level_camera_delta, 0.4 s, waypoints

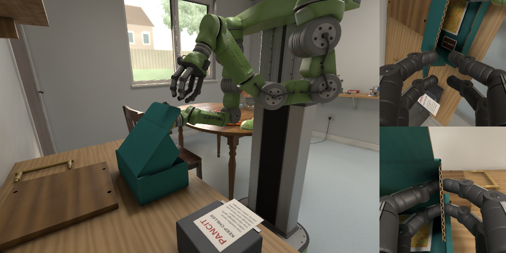R -202 208 666, -82 9 -57, -57 1 82, 0, tips 18 -8 142, 18 6 141, -18 7 143, -18 -7 141. L -30 72 599, -45 84 -30, 52 52 68, 12, tips 18 14 146, 18 -14 146, -18 -13 146, -18 14 146. Base. Camera 352, -1 28 96, 100 4 0

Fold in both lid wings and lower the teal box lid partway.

R500503500501500500500t500504499i500490494m501490496r500511495 L450506516497526479501t500500500i500499500m500500500r500501500 B500501500
